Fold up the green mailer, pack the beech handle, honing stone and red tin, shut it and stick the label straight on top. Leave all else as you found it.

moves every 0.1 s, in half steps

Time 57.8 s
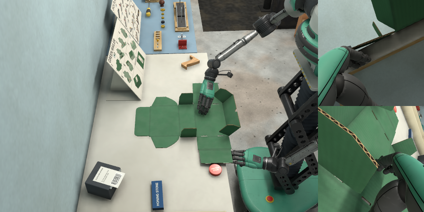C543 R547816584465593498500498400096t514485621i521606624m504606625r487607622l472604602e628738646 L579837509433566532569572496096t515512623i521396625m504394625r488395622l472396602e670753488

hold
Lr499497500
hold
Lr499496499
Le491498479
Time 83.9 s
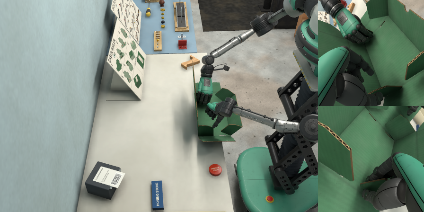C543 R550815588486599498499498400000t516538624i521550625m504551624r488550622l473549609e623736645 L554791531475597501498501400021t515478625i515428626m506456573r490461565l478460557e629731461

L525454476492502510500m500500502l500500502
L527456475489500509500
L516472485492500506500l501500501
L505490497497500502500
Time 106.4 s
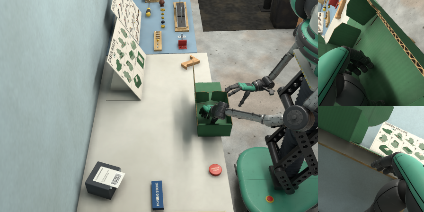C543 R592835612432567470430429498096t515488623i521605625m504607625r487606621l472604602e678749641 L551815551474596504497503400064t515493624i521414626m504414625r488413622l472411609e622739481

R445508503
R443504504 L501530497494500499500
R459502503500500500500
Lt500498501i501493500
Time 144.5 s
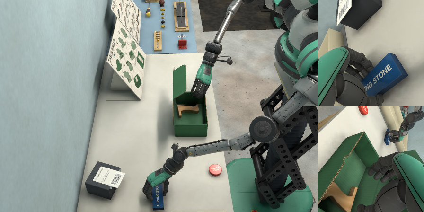C543 R538783575456590502495500400058t515510624i521583626m504583626r488583621l473583611e600694655 L487816452502595469600500505040t515481624i521426625m504426625r488429622l473429609e585730459

hold
Lt502469491i499518496m500511497l500502500
R500494500
R500434500 L500492500l500502500
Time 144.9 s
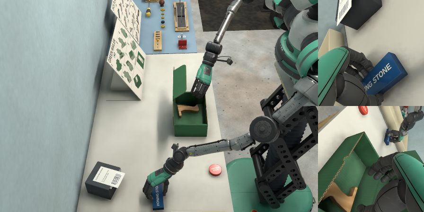C543 R538783575456590502495500400058t515510624i521583626m504583626r488583621l473583611e600694655 L487816452501595469600500505039t515480624i521426626m504426625r487430621l473430609e585730459

R498356501497502499500 L500480500
R498322504496502498500 L500460500
R501330504495504496500 L501444502e513488458
R500354507493506493500 L500420507
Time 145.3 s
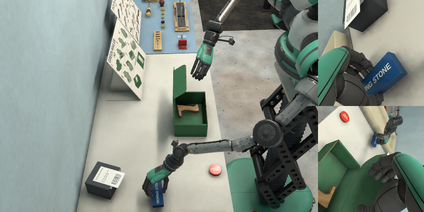C543 R537751576457590501493497400058t515510624i521583626m504583626r488583621l473583611e610684661 L487809452501595469600500505039t516480624i521426626m503426625r487430621l472431609e588729453

R497380509492506491500 L499402513
R494412513489508491500 L504416517500502500500
R492442517486510490500 L513450520500504500500
R480470549475520483500 L552478523500510500500
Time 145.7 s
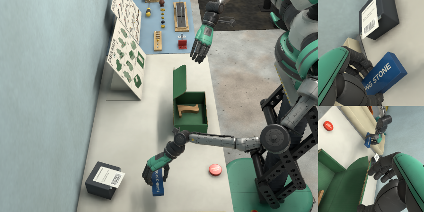C543 R537731578463593495487490401058t515510624i521583626m504583626r488583621l473583611e615681663 L488793455501595469600501503039t516480624i520426626m503426625r487430621l472431609e591726445

R466488587463530474500 L595490528497518502500
R464506598460532472500 L639498535495528503500e599486410
R471520586461530473500 L663500543494536506500t500469491i500519495m501511497e607466408
R481558558470524479500 L665500549494540506500
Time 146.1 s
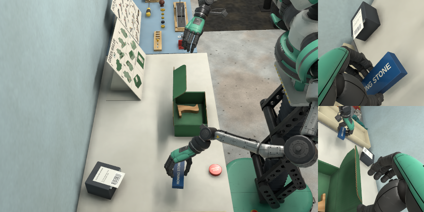C543 R530732595478594475463468413058t515510624i521583626m504583626r488584621l473583611e622683665 L514792462491594466599504484039t516480624i521426626m504426625r487430621l472431609e610723427

R489596531478516486500 L649502555493542504500
R494582513490508492500 L606502559493542504500
L560500566493540504500
R498504501500502500500 L527494581493538504500
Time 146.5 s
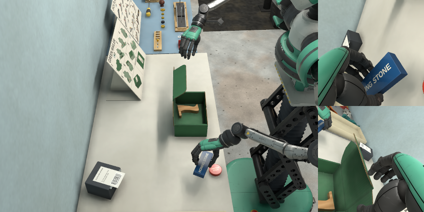C543 R529746600482593467454463419058t515510624i521583626m504583626r488584621l473583611e621686664 L537792474476591466589507456039t515481624i521427625m504426626r488430621l473431609e622717419

L511488600493536504500
L505480619493536504500
L503474632493538504500e457540540
L502472638494540506500
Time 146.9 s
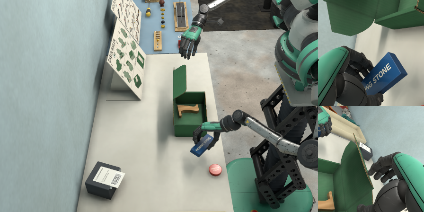C543 R529746600481593467454463420058t515510624i521583626m504583626r488584621l473583611e621686664 L538788499464588470574507433039t515481624i521427625m504426626r488430621l473431609e617725426

L503472639494542506500
R500500500 L503480632494544506500
L504486622493546507500
L501492607492552510500
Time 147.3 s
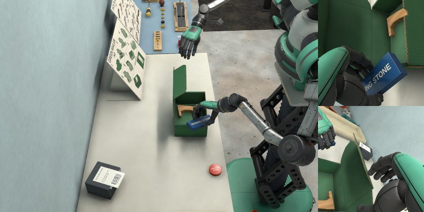C543 R529746600481593468454463420058t515510624i521583626m504583626r488584621l473583611e621686664 L539784527452585479548506412039t515481624i521427625m504426626r488430621l472431609e606732438

L499496597492558510500e443490533
L496498584491564511500e433472525
L492500575491566511500
L493500548494546506500
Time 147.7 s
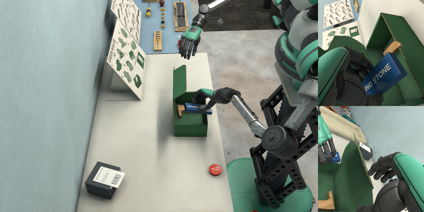C543 R529746600481593468454463420058t515510624i521583626m504583626r488584621l473583611e621686664 L538784547439579498504501400039t515481624i521427625m504426626r488430621l472431609e593728445

L495498518498520501500
L500498500
hold
hold
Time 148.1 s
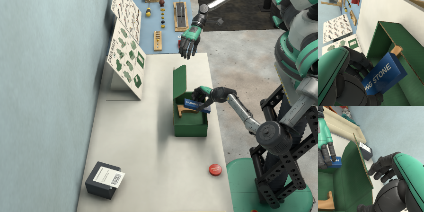C543 R529746600481593467454463420058t515510624i521583626m504583626r488584621l473583611e621686664 L537783550439579503495500400039t515481624i521427625m504426626r488430621l472431609e589726446

hold
hold
hold
L499498498
hold
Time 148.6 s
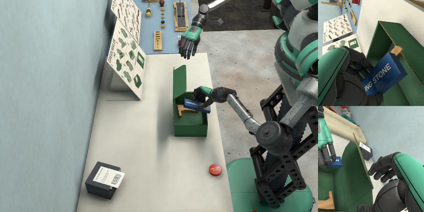C543 R529746600481593467454463420058t515510624i521583626m504583626r488584621l473583611e621686664 L537783549439579503495500400039t515481624i521427625m504426626r488430621l472431609e589726446

hold
hold
L478508503500500493500
L456518505500500486500
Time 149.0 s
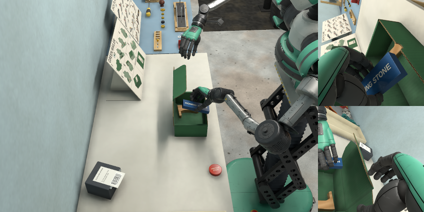C543 R529746600481593468454463420058t515510624i521583626m504583626r488584621l473583611e621686664 L534785550442581503495500400039t515481624i521427625m504426626r488430621l472431609e588725447

L456526505499500484500
L469536504500500481500
L484552501499500477500
L493566500500500474500
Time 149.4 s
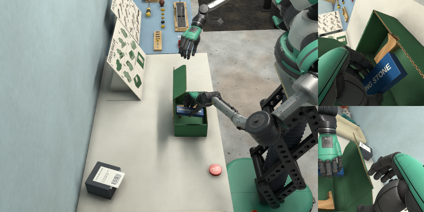C543 R529746600481593468454463420058t515510624i521583626m504583626r488584621l473583611e621686664 L528795550455589502495500400039t515481624i521427625m504426626r488430621l472431609e581721453

L496570501500498478500
L494564499501498483500
L499556498498500487500
L499548498499500491500
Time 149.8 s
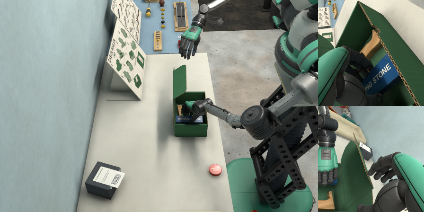C543 R529746600481593468454463420058t515510624i521583626m504583626r488584621l473583611e621686664 L528809550466594501496500400039t515481624i521427625m504426626r488430621l472431609e578722461

L501540502501500494500
L502532499501500497500
L502516499499500498500
hold
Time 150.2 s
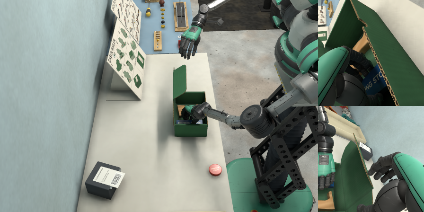C543 R529746600481593468454463420058t515510624i521583626m504583626r488584621l473583611e621686664 L528815550468595501496500400039t515481624i521427625m504426626r487430621l473431609e579725465

hold
hold
L499500498t500484496i500509498m500506498r500501500
L499500498501502497500t501500500i500501500m500501500r500501500
L500498500t500501500i500499500m500499500r500499500l500499500
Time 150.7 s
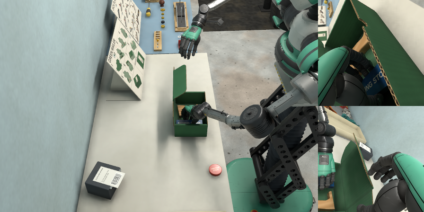C543 R529746600481593467454463420058t515510624i521583626m504583626r488584621l473583611e621686664 L528815550469595502495500400041t515482624i521426626m504426626r488430621l473431609e579725465

L500490500500500500500t500501500i500498500m500498500r500497500l500498500
L500470500501500504500t500501500i500498500m500498500r500496500l500497500
L502448499501500509500t500502500i500497500m500497500r500496500l500496500
L504432499501500512500t500507500i500493500m500492500r500490500l500487500e493470461
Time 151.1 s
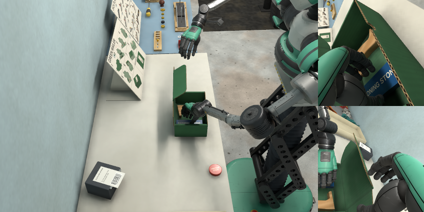C543 R529746600481593467454463420058t515510624i521583626m504583626r488584621l473583611e621686664 L528809550466594502495500400046t516484624i521423626m504423626r487427621l472428609e578723462

L504422499499500517500t500511500i500488500m500488500r500486500l500482500
L507414500500500526500t500514500i500485500m500485500r500483500l501485499
L514416500501500531500t500515500i500483500m500484500r500485500l501488497
L535432498501500531500t500514499m500486499r500485500l500490496
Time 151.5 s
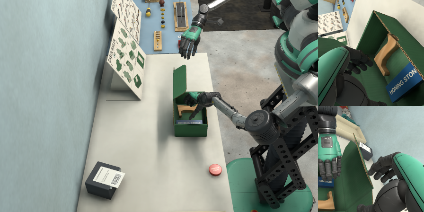C543 R529746600481593467454463420058t515510624i521583626m504583626r488584621l473583611e621686664 L529791550450587503495500400080t515500625i521405626m504406626r487407621l473408608e581720452

L556450494502500528500i500493499m500492499r500491500
L554464476500504514500t500504500r500495500l499494497
L540472452496510498500
L526478423494516484500
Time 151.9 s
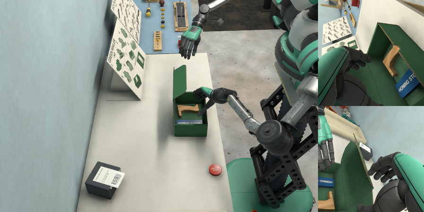C543 R529746600481593467454462420058t515510624i521583626m504583626r488584621l473583611e621686664 L539782545441581504492499400096t515509624i521398625m504398625r487398621l472401605e588720442

L517486400492520477500
L513488389492522474500
L512492384492520474500e525420443
L514496383492518474500e547458447
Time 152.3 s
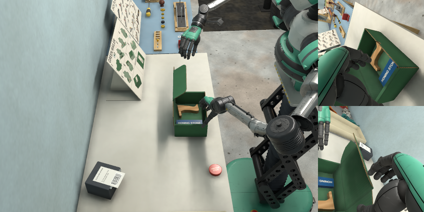C543 R529746600481593467454463420058t515510624i521583626m504583626r488584621l473583611e621686664 L543779523456590507477496403096t515509624i521398625m504398625r487397621l472401605e591701428

L518502382492520474500
L521508380493520476500
L520516381493520476500
L519526387492520474500
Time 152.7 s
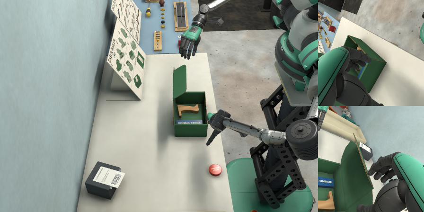C543 R529746600481593467454463420058t515510624i521583626m504583626r488584621l473583611e621686664 L548781498473596508462497407096t515509624i521398625m504398625r487397621l472401605e602698419

L516552398491522472500
L513570415492522474500
L507552450495514482500
L502520482
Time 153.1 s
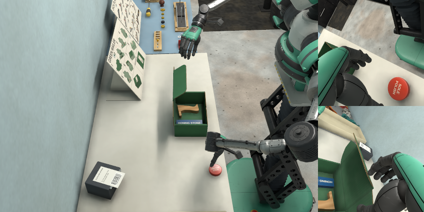C543 R529746600481593468454463420058t515510624i521583626m504583626r488584621l473583611e621686664 L551792480491599506450500414096t515509624i521398625m504398625r487397621l472401605e601701421

hold
hold
L498532501t500497500i500504500m500503500r500503500l500503502e488508511
L498562501t500495500i500506500m500506500r500505500l500505502
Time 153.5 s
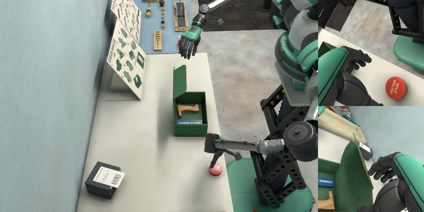C543 R529746600481593467454463420058t515510624i521583626m504583626r488584621l473583611e621686664 L551795480491599505449500414094t515508624i521400625m504399625r487398621l472402605e600702422

L497572502t500495500i500506500r500505500
L498566501t500495500i500506500m500506500r500505500l500501501
L499558503t500495500i500506500m500506500r500505500l500504502
L499550503t500495500i500506500m500505500r500505500l500510502
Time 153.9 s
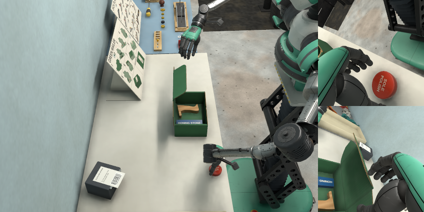C543 R529746600481593468454463420058t515510624i521583626m504583626r488584621l473583611e621686664 L551809481492600505449500414078t515500624i521408625m504407625r487405621l472406607e596709427

L498542501t500495500i500506500m500505500r500505500
L499532498t499495500i500506500m500505500r500505500l500506500
L500518500t500495500i500506500m500505500r500505500l500505500
Lt500496500i500506500m500505500r500505500l500505500
